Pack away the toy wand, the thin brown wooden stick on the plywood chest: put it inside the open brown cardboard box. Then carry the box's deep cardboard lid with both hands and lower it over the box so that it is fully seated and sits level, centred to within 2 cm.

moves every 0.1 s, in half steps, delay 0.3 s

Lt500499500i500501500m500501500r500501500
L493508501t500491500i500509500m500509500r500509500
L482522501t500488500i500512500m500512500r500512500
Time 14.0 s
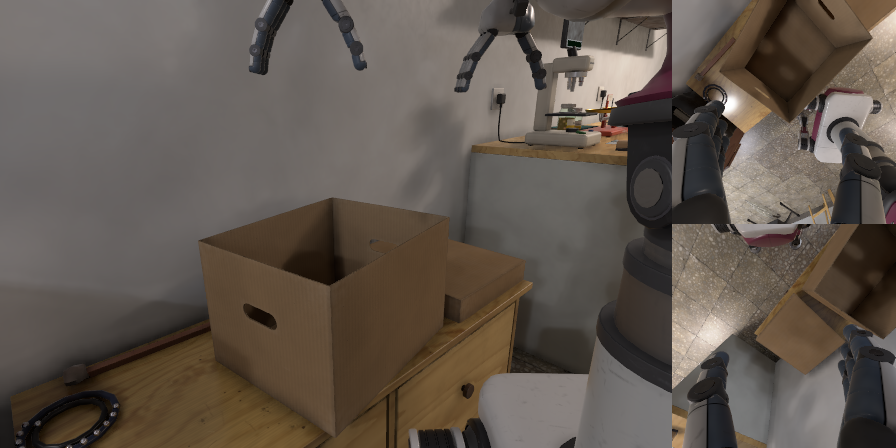C518 R583494449500600500400500508126t500425645i523574647m500574647r477574647e637403401 L492485404500600500600500492126t500576645i523426647m500426647r477426647e544376372

L462544503t500489500i500511500m500511500r500511500
L440568504t500491500i500505500m500505500r500505500
L426586503t500494500i500504500m500504500r500504500
L421592503t500500501i500500499m500500499r500500499
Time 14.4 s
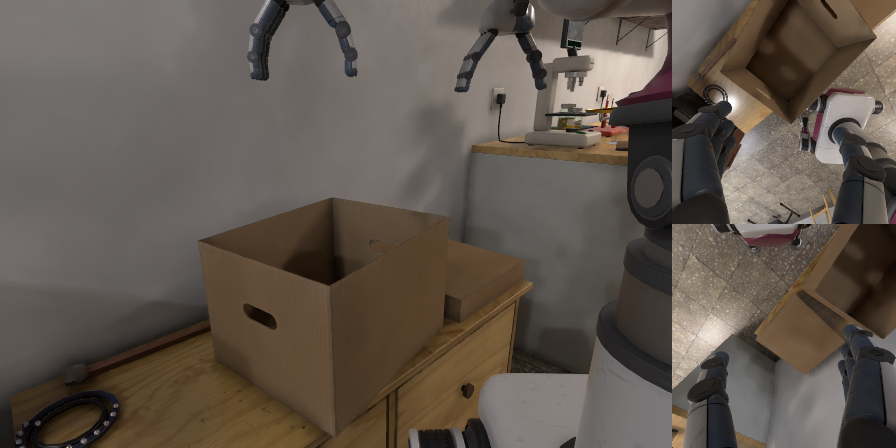C518 R583494449500600500400500508126t500425645i523574647m500574647r477574647e637403401 L490488404500600500600500492113t500567645i523436647m500436647r477436647e541376374

L419594504501510501500t500495502i500506501m500506501r500506501
L419594504500524503500t500501499i500502500m500502500r500502500
L419594507500538503500t500498499
L419594510501552504500t500492500i500505500m500505500r500505500
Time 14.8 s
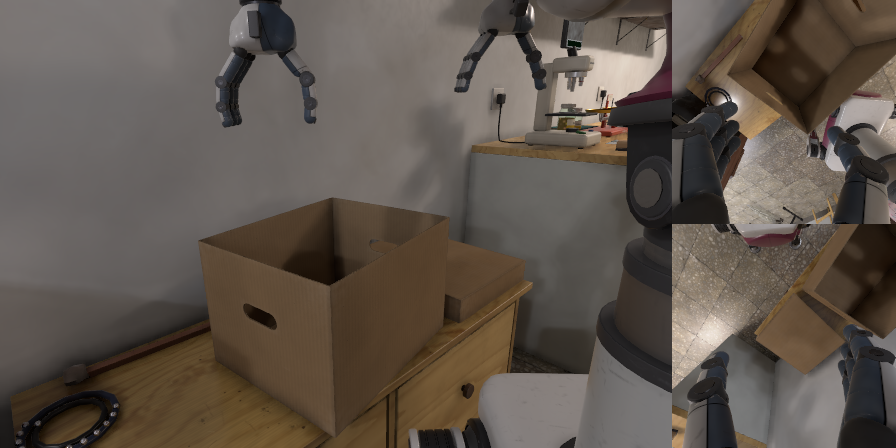C518 R583494449500600500400500508126t500425645i523574647m500574647r477574647e637403401 L475506405501600500600499491104t500562646i523440647m500440647r477440647e518380386

L418592511503562503500t500477501i500512501m500512501r500512501
L418592511503566503500t500496500i500502500m500502500r500502500
L418592511503562503500t500505498i500496499m500496499r500496499
L419594510503558503500i500493499m500493499r500493499
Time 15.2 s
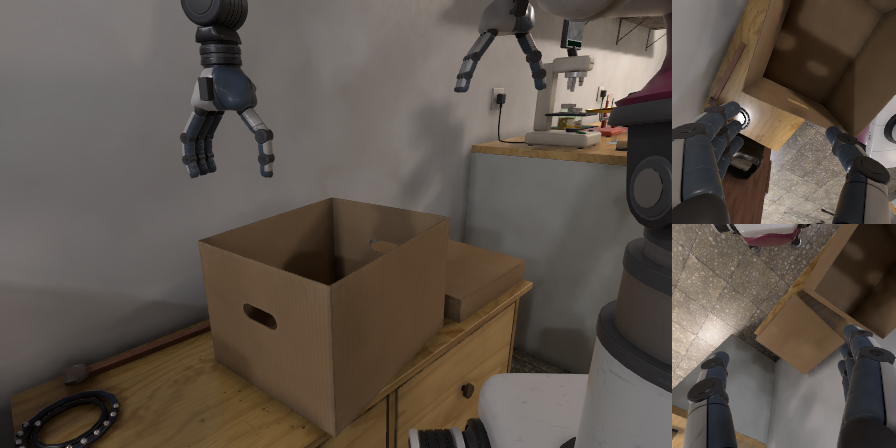C518 R583494449500600500400500508126t500425645i523574647m500574647r477574647e637403401 L460523407500600499594500467099t500559646i523443647m500443647r477443647e490393393

L420594512503544503500
L422596513503526503500
L423598514t500501500
L426598515
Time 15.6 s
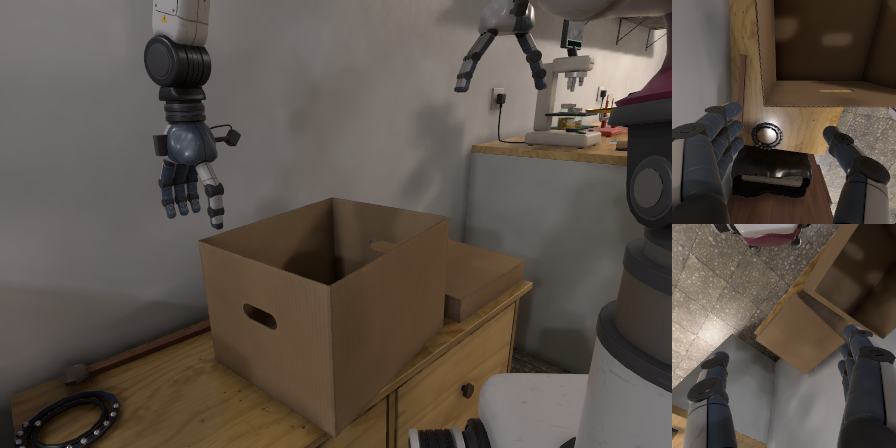C518 R583494449500600500400500508126t500425645i523574647m500574647r477574647e637403401 L441545409499600500568501427096t500557645i523444647m500444647r477444647e469411393

L427600516503502503500
L432602518
L439602516503502500500
L444600517503502500500
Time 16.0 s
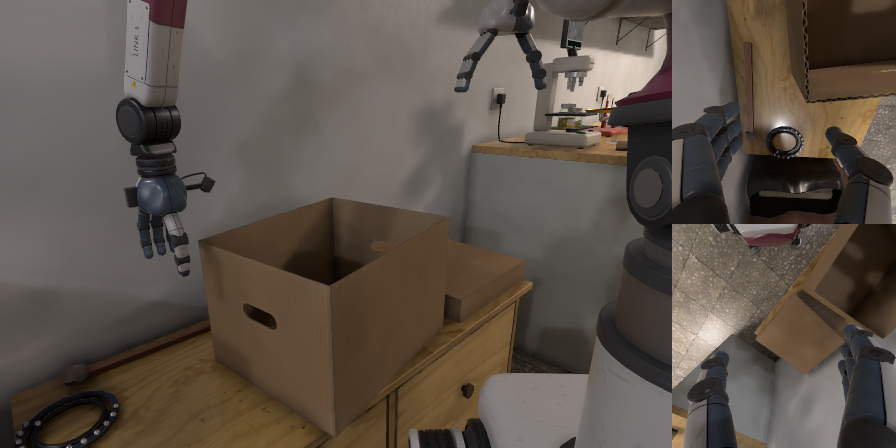C518 R583494449500600500400500508126t500425645i523574647m500574647r477574647e637403401 L425566412499600501563501422098t500559645i523443647m500443647r477443647e458433393

L454590513
L466578510
L480562508
L490550504
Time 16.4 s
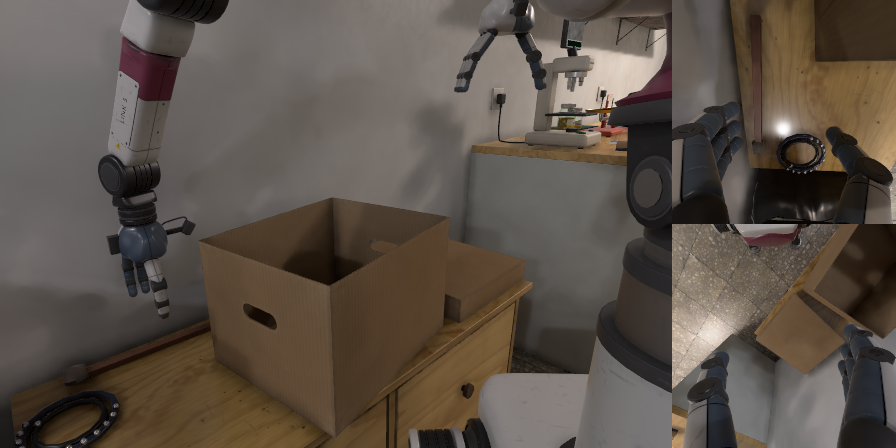C518 R583494449500600500400500508126t500425645i523574647m500574647r477574647e637403401 L414584415499600501562501421099t500559645i523443647m500443647r477443647e454460392

L498532504
L500514503
hold
hold
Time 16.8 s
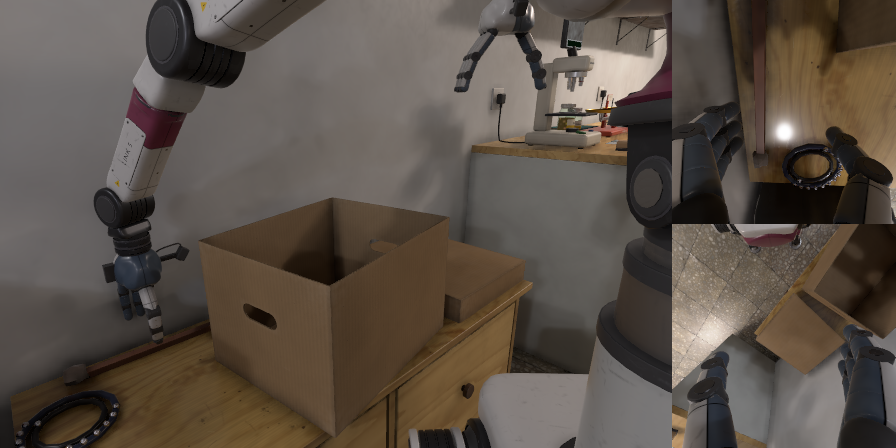C518 R583494449500600500400500508126t500425645i523574647m500574647r477574647e637403401 L409598416499600501562502421099t500559645i523443647m500443647r477443647e457481389

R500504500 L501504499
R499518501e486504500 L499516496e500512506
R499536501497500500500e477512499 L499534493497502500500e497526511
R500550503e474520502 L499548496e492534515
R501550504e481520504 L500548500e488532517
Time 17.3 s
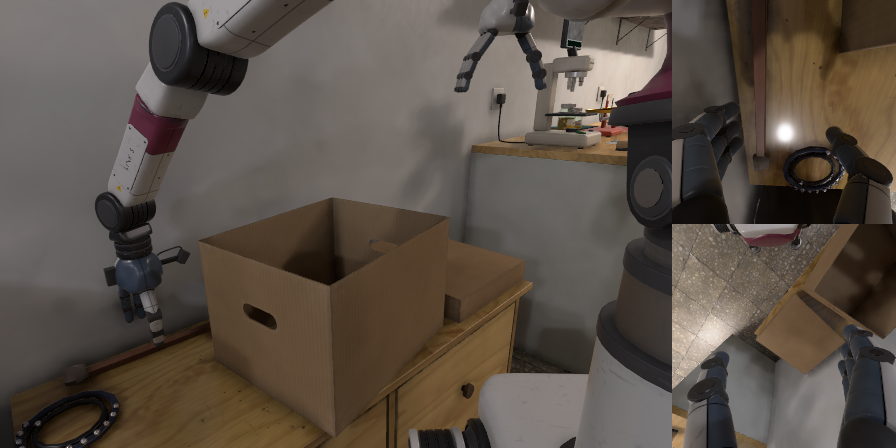C518 R583494449500600500400500508126t500425645i523574647m500574647r477574647e637403401 L409599416498600502562503421099t500559645i523443647m500443647r477443647e457483389

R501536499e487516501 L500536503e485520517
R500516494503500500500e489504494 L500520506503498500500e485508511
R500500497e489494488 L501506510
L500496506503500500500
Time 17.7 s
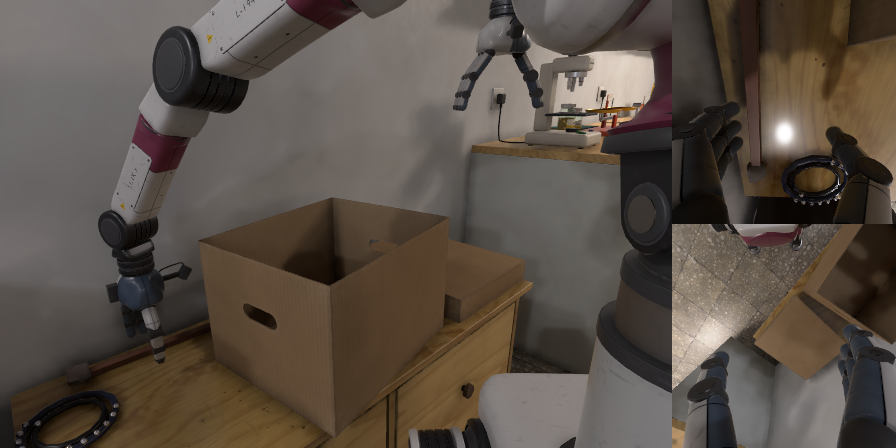C518 R583503450500600499400500508126t500425645i523574647m500574647r477574647e633407402 L409608415498600500561501421099t500559645i523443647m500443647r477443647e456490392

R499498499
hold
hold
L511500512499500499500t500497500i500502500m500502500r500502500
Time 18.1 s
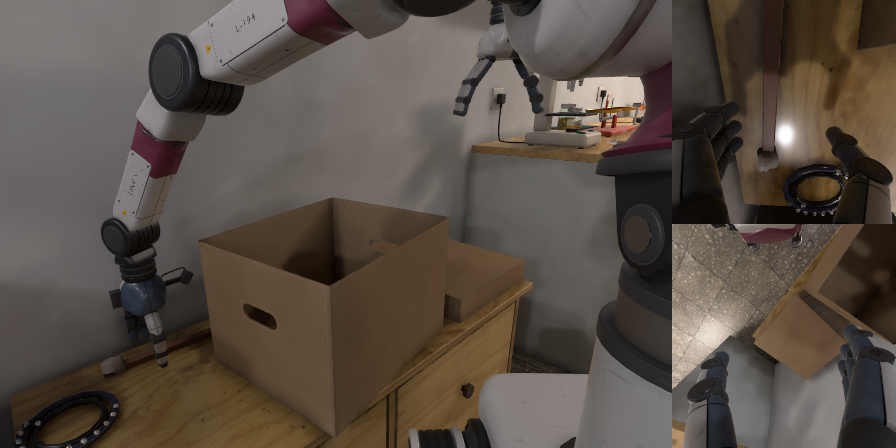C518 R583504449500600501400500508126t500425645i523574647m500574647r477574647e631406400 L409610416498600502561503421099t500559645i523443647m500443647r477443647e454490393

L525498523t500488500i500511500m500511500r500511500
L537502534497500500500t500488500i500512500m500512500r500512500
L538504535496502498500t500490500i500512500m500512500r500512500
L536506535t500494500i500512500m500512500r500512500
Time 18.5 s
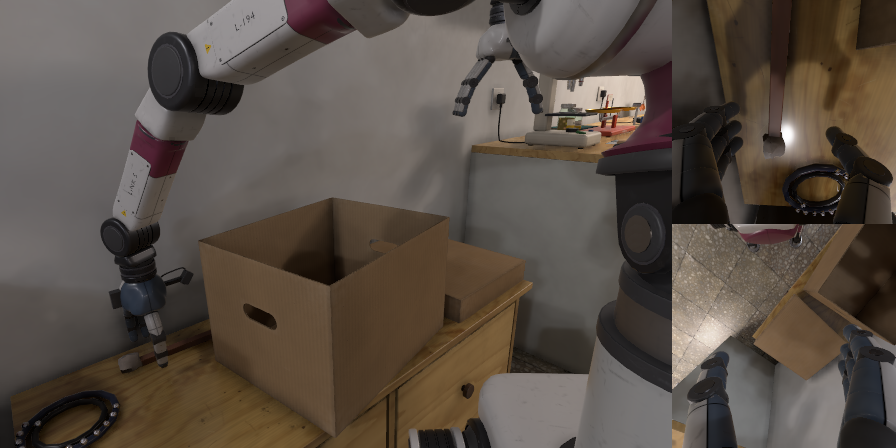C518 R583505449500600500400500508126t500425645i523574647m500574647r477574647e631406400 L409610417499600502561502421098t500559645i523443647m500443647r477443647e455490394

L527506526499500499500t500496500i500511500m500511500r500511500
L517504515t500495500i500505500m500505500r500505500
L505502506t500493500i500504500m500504500r500504500
Lt500491500
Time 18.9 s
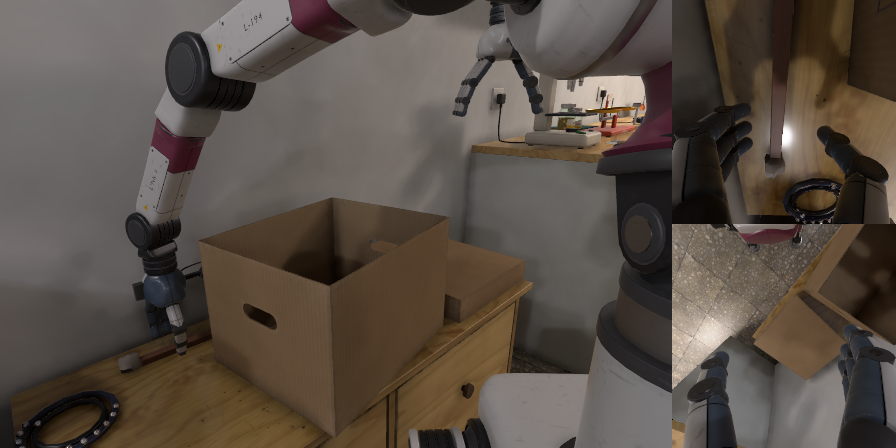C518 R583505449500600500400500508126t500425645i523574647m500574647r477574647e631406400 L417611424500600500561500421074t500548645i523456647m500456647r477456647e458489399

Lt500494499i500506499m500506499r500506499
Lt500498500i500501500m500501500r500501500
L500502500t500493499i500504500m500504500r500504500
L500508500t500498500i500498500m500498500r500498500
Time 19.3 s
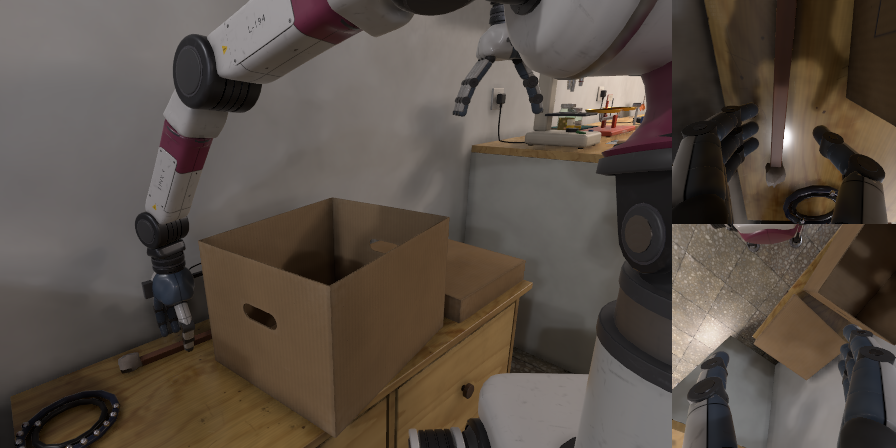C518 R583505449500600500400500508126t500425645i523574647m500574647r477574647e631406400 L419612426500600500561500421061t500542645i523463647m500463647r477463647e460490401

L500512500i500499500m500499500r500499500
L500512497
L500512500
L500512500
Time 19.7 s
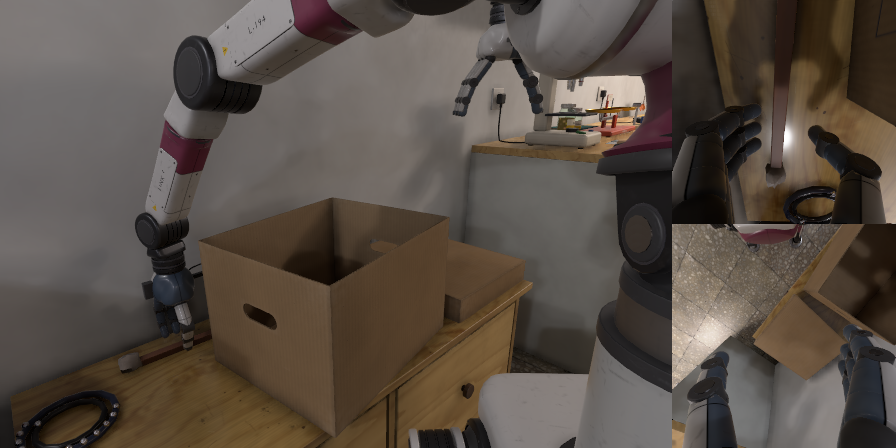C518 R583505449500600500400500508126t500425645i523574647m500574647r477574647e631406400 L419612426500600500561500421054t500538645i523466646m500466646r477466646e460491400

L500512500
L499512499
L500512500
L500512500
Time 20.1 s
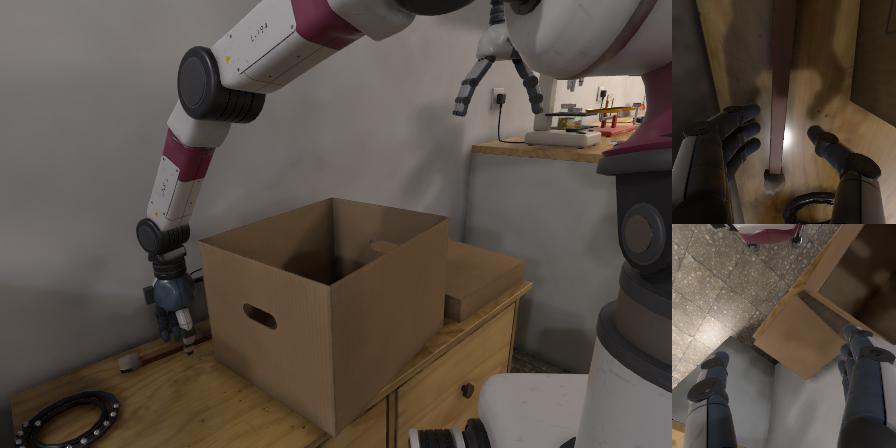C518 R583505449500600500400500508126t500425645i523574647m500574647r477574647e631406400 L419615426500600500561500421054t500537645i523465646m500465646r477465646e461494400

L501512501
L500500500
hold
hold
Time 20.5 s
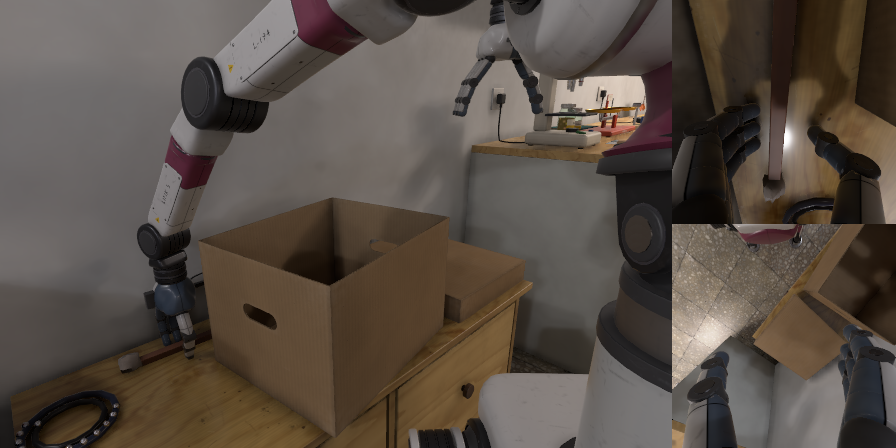C518 R583505449500600500400500508126t500425645i523574647m500574647r477574647e631406400 L419617426500600500561500421054t500537645i523465646m500465646r477465646e462498399

hold
hold
hold
Lt500499500
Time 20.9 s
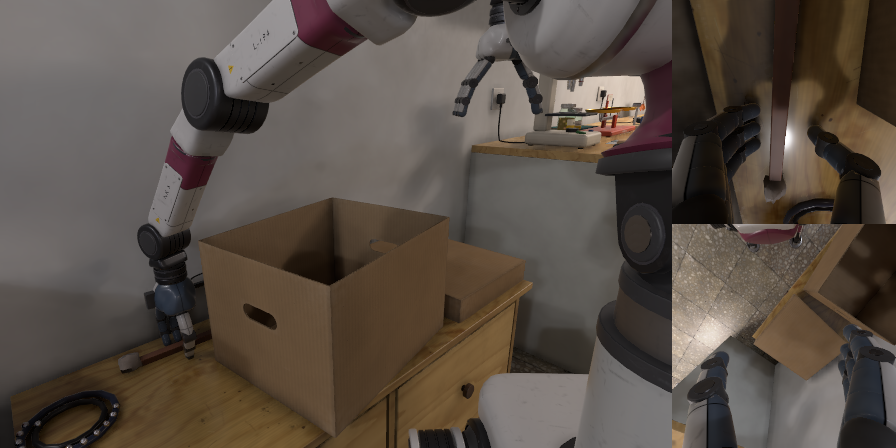C518 R583505449500600500400500508126t500425645i523574647m500574647r477574647e631407400 L419617426500600500561500421054t500537645i523465646m500465646r477465646e462497399

Lt500495500i500505500m500505500r500505500
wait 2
Lt500495500i500505500m500505500r500505500
Lt500495500i500505500m500505500r500505500
hold
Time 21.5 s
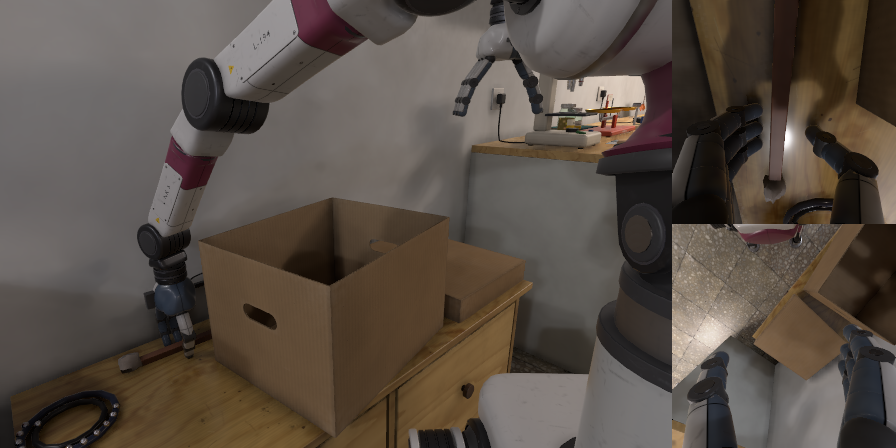C518 R583505449500600500400500508126t500425645i523574647m500574647r477574647e631406400 L419617426500600500561500421049t500534645i523467646m500467646r477467646e462497399

Lt500495500i500505500m500505500r500505500
Lt500495500i500505500m500505500r500505500
hold
Lt500495500i500504500m500504500r500504500
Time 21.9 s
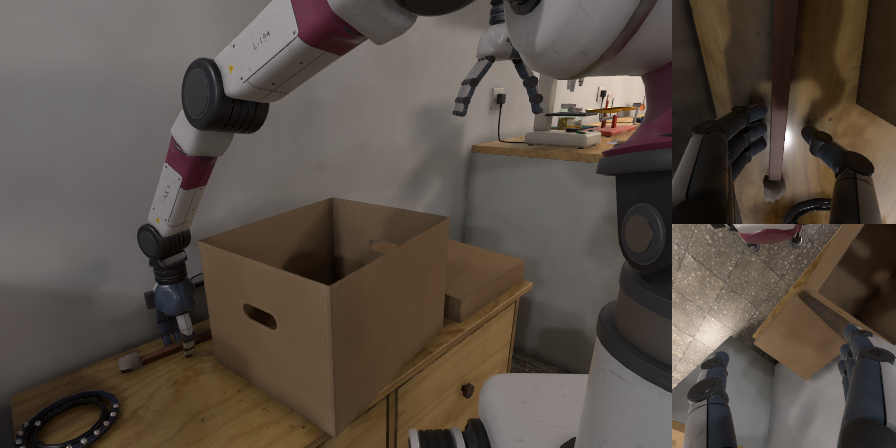C518 R583505449500600500400500508126t500425645i523574647m500574647r477574647e631406400 L419617426500600500561500421039t500529645i523473646m500473646r477473646e462497399

Lt500495500i500505500m500504500r500504500
Lm500504500r500504500
Lt500496500i500505500m500504500r500504500
Lt500496500i500505500m500504500r500504500
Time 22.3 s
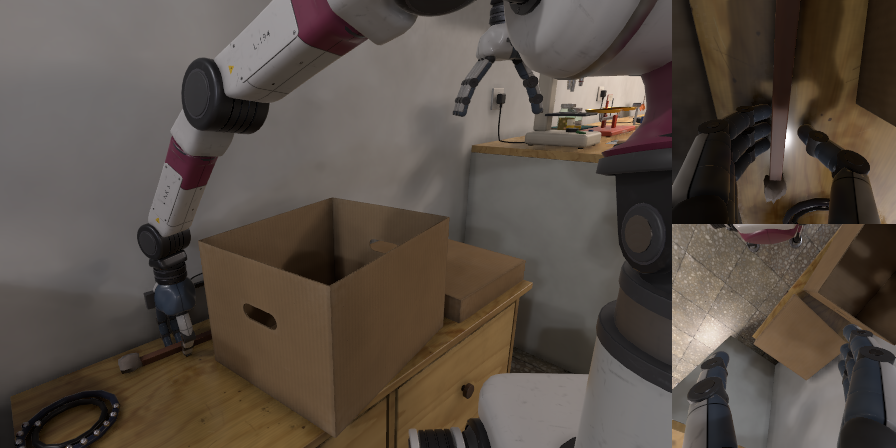C518 R583505449500600500400500508126t500425645i523574647m500574647r477574647e631406400 L419617426500600500561500421030t500525645i523477646m500477646r477477646e462497399

Lt500496500m500504500r500504500
Lt500496500i500505500m500504500r500504500
Lt500496500i500505500m500504500r500505500
Lt500498500i500505500m500504500
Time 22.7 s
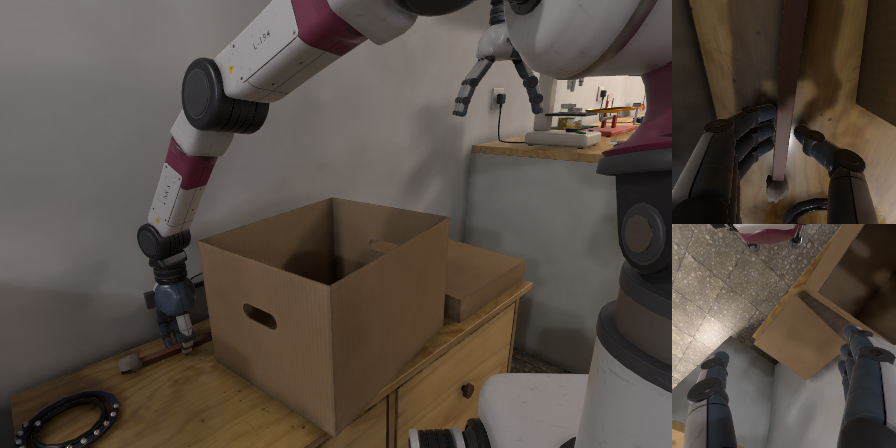C518 R583505449500600500400500508126t500425645i523574647m500574647r477574647e631406400 L419617426500600500561500421020t500520645i523483646m500482646r477482646e462497399

Lt500501500i500500499m500505500r500499500
Lt500497499i500502499m500501499r500501499
Lt500492497i500504498m500502498r500504498
Lt500487495i500506498m500504498r500507498
Lt500486495i500507498m500506498
L500500500
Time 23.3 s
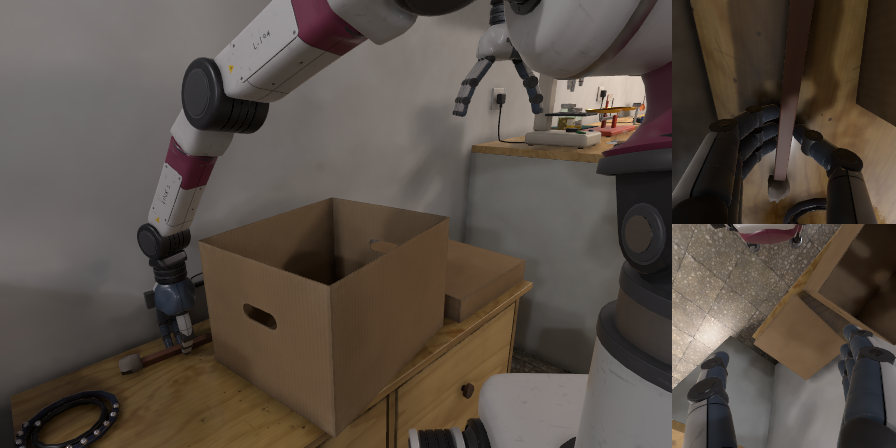C518 R583505449500600500400500508126t500425645i523574647m500574647r477574647e631406400 L419617426500600500561500421015t500519645i523486647m500486647r477485647e462497399

hold
Lr500507498
hold
hold
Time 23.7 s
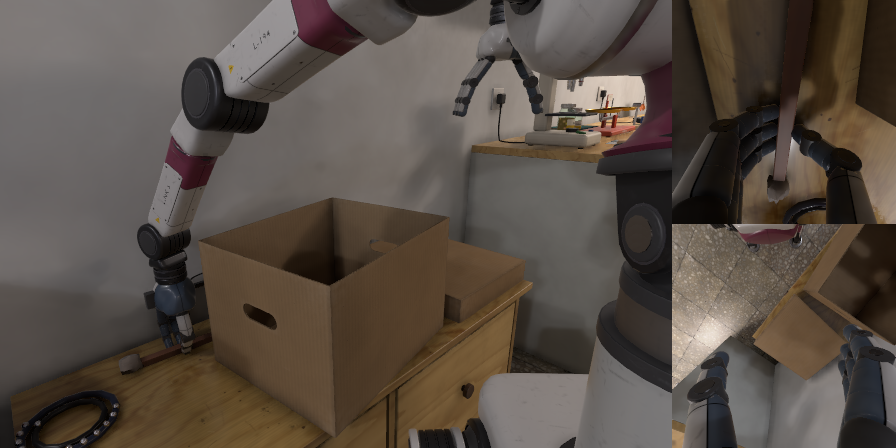C518 R583505449500600500400500508126t500425645i523574647m500574647r477574647e631406400 L419617426500600500561500421013t500517644i523487647m500486646r477485647e462497399

L500488500
L500474500
L500460500
L500450500
L500430500
L500412500
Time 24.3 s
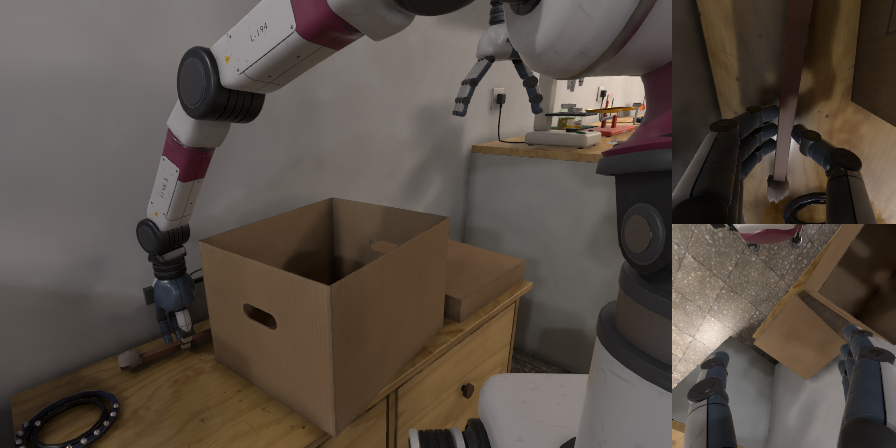C518 R583505449500600500400500508126t500425645i523574647m500574647r477574647e631406400 L419615426500600500561500421013t500517644i523486647m500486646r477485647e461494400

L501396499
L503388500
L503382500
L501380499
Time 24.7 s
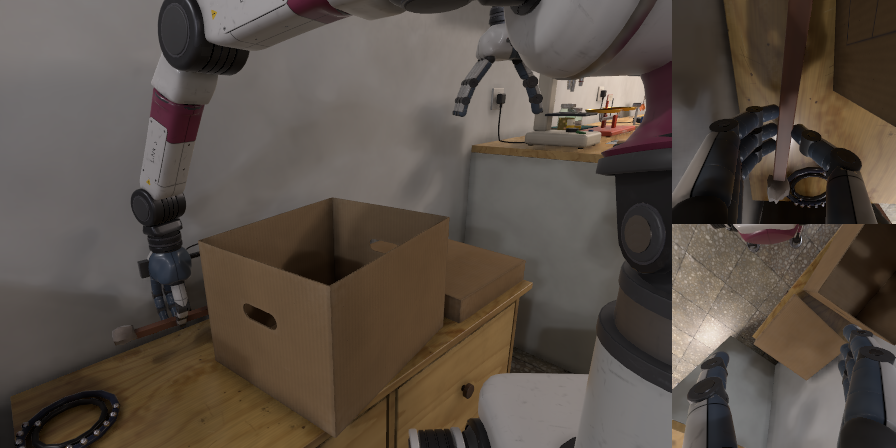C518 R583505449500600500400500508126t500425645i523574647m500574647r477574647e631407400 L419601426500600501561501421013t500517644i523486647m500486646r477485647e457476401

L503380497
L504380499
L506380500
L507380499
